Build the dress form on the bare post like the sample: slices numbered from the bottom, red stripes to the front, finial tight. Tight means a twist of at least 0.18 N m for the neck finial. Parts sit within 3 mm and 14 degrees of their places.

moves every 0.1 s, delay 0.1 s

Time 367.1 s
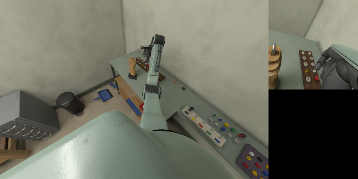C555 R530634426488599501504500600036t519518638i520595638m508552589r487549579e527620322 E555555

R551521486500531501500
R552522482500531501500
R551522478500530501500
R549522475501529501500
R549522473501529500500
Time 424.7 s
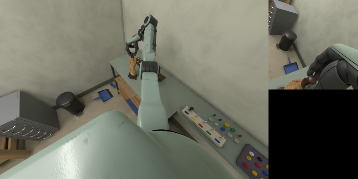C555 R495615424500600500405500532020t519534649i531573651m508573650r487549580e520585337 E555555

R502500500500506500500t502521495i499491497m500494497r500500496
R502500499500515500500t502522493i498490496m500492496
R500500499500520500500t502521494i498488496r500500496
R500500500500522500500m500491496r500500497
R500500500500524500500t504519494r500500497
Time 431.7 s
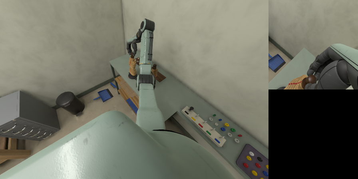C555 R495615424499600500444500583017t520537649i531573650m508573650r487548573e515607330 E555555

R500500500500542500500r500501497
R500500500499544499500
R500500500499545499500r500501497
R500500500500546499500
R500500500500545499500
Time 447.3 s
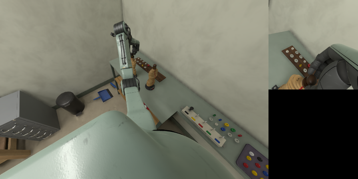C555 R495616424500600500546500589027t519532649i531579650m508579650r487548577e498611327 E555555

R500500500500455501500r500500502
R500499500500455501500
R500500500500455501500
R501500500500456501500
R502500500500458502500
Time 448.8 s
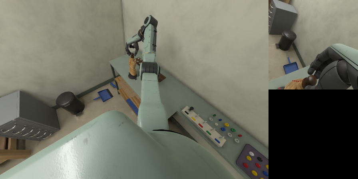C555 R495616424500600500406500533027t519532649i531579650m508579650r487548579e520586337 E555555

hold
hold
Rt500502500i500498500m500498500
Rt500505500i500495500m500495500
hold
Rt501500500i500495500m500495500
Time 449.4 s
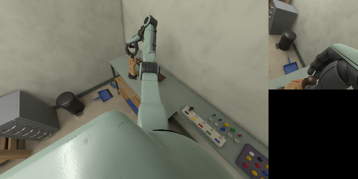C555 R495616424500600500406500533022t519534649i531575650m508576650r487548579e519586337 E555555

R500500500t500499500i500495500m500498500
R500500500500501500500t500501500i500499500m500499500
R501500500499510500500t501510498i499498499m500497499r500500499
R502500499500519500500t501517496i499496498m500494497r500500496
R501500499500522500500t502516496i499494498m500493497
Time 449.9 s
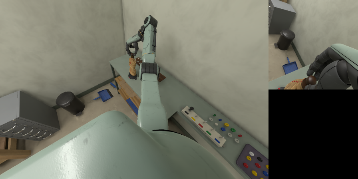C555 R495616424500600500410500543018t519536649i531573650m508574650r487548579e519593335 E555555

R500500500500523500500t502515495i499492497m500492496r500500496
R500500500500528500500t503517495i498491497m499491496r500500497
R500500500500535500500m499491496r500500497
R500500500500539500500r500501497
R500500500500542499500r500501497
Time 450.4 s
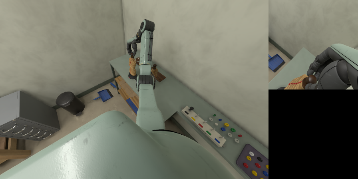C555 R495616424499600500446499584017t519537648i531573650m508573649r487549573e513609329 E555555

R500500500499543499500
R500500500499544500500r500501497
R500500500500546500500
R500500500500546499500
R500500500499545499500t502518495r500502499
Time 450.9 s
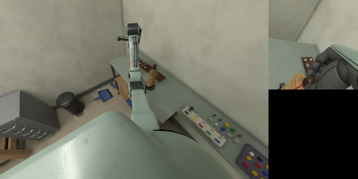C555 R495616424499600500527500596017t519537648i531573650m508573649r487550568e499612327 E555555

R500500500499543499500
R500500500499539499500
R501500499499537499500
R500499499500532499500
R500499499500524499500
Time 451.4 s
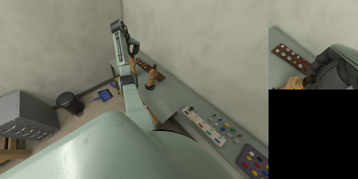C555 R495616424499600500586501551016t520537648i531573650m508573649r487552568e489598331 E555555

R500499499500518499500
R500500500500517500500
R500500500499517500500
R500499499499517500500
R500499499500512500500
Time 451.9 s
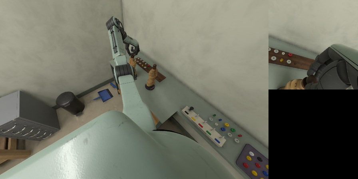C555 R495616424500600500599500517016t519537648i531573650m507573649r487552568e486581335 E555555

hold
hold
R500500499t501516495m500493497
R500500499500498501500t500507498i499496499m500497499
R500500499500492501500t500499500i500501500m500501500
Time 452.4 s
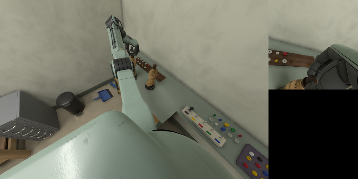C555 R495616424500600500599500510017t519537648i531573650m508573649r487552568e486580335 E555555

R500500500500486500500
R500500500500482500500m500501500
R500500499500482500500t499500500i500501500m500501500
R500500499500482500500t500498500i500502500m500502500
R500500500500479500500t500497500i500503500m500503500
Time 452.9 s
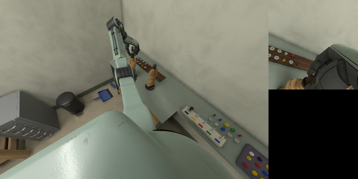C555 R495616424500600500593500537021t519535649i531576650m507575650r487552568e488596332 E555555

R500500500500472500500
R500500500500467500500t500499500r500499502
R501500500500463500500m500501500r500497507
R502500500500459500500r500497508
R501500500500456501500m501501500r500498508
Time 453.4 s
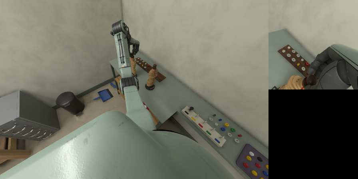C555 R495616424500600500555500583026t519533649i531579650m507578650r487550572e496610327 E555555

R501500500500455501500r500499505
R501500500500455501500
R500500500500455501500r500500502
R500500500500456501500
R501499500500457501500
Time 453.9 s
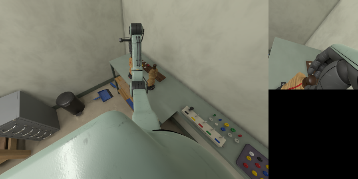C555 R495616424501600500473500596027t519533649i531579650m508579650r487548579e510611329 E555555

R501499500499459502500
R501499500499462502500
R500500500500469501500
R500500499500476501500
R500499499499479501500
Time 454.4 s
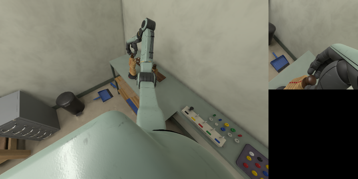C555 R495616424500600501418500557027t519533649i531579650m508579650r487548580e518596334 E555555

R500499500500479500500
R500499500500483500500
hold
hold
hold
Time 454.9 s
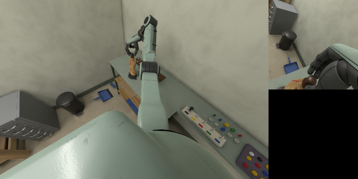C555 R495616424500600500406500533027t519533649i531579650m508579650r487548580e520585337 E555555

R500500500
R499500500500500500500t500504500i500496500m500497500
Rt500505500i500494500m500495500
Rt500505500i500494500
R500500500t500500499i500494500m500495500
Rt500502500i499498500m500499500
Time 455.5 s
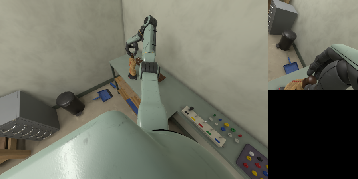C555 R495616424500600500406500533020t519535649i531573650m508575650r487548580e519585337 E555555

Rt501510498i499496499m499497499r500500499
R501500500500505500500t502518495i498494497m499495497r500500496
R501500500500515500500t502522493i499491496m499492496
R500500500500521500500r500500496
R500500500500523500500i498489497m500491497r500500497
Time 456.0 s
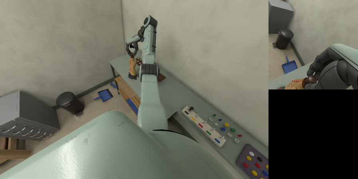C555 R495616424500600500411500546017t520537648i531572650m508574649r487549576e519594335 E555555

R500500500500525500500r500500497
R500500500500531500500r500500497
R500500500500537500500r500501497
R500500500500541500500
R500500500500543499500r500501497
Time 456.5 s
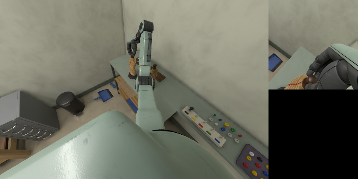C555 R495616424499600500452499588016t519537648i531572650m508574650r487549571e512610329 E555555

R500500500499544499500
R500500500499545499500
R501500500499546499500r500501498
R501500500500545499500
R501500499500544499500
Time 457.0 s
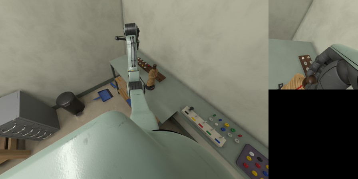C555 R495616424499600500535500594016t520537648i531572650m508574650r487550568e498611327 E555555

R501500499499541499500
R500500499499538499500
R501500499499535499500
R501500499499528500500
R501499499500521500500
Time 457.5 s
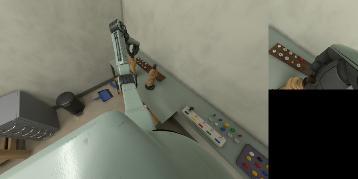C555 R495616424500600500588500547016t520537649i531572650m508573650r487551567e489597331 E555555

R501499499500518500500
R500500499499517500500
R499500499499517500500
R500500499500515501500
R500500499500508501500
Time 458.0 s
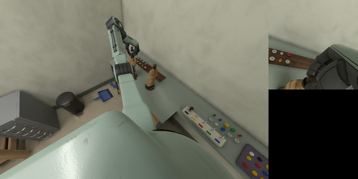C555 R495616424501600500599499514016t520537648i531572650m508573650r487551567e486581335 E555555

hold
Rt500519494r499501500
hold
Rt500513497i499493498m500495498
Rt500503499i500498499m500499499r501499500
R500500499499497501500t500499500i500501500m500501500
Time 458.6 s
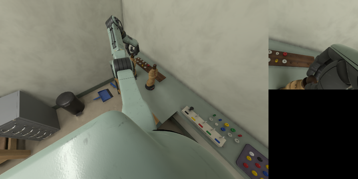C555 R495616424500600501600500509017t520536649i532572650m508574650r486551567e486579335 E555555

R500500499499490501500
R500500500500485500500t500499500i499501500m500501500
R500501500500483500500m500501500
R500500499500482500500t500496500i500503500m500504500
R500500499500482500500i500504500m500504500
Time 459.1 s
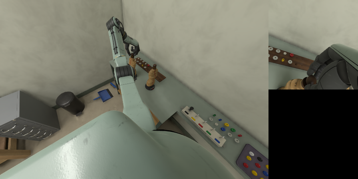C555 R495616424500600500594500535023t520534649i531575651m508576650r487551567e487593333 E555555

R500501500500479500500t500498500
R500500500500472500500t500501500i500502500m500501500r500499503
R501500500500466500500i500502500r500499506
R501500500500462501500i500501499r500499506
R501500500500459501500r500499507
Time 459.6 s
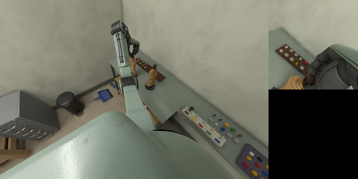C555 R495616424500600500560500580027t520533649i531579650m508579650r487549573e494608328 E555555

R500500500500457501500r500499506
R500500500500455501500r500499505
R501500500500454501500
R501500500500455501500
R501499500500456501500
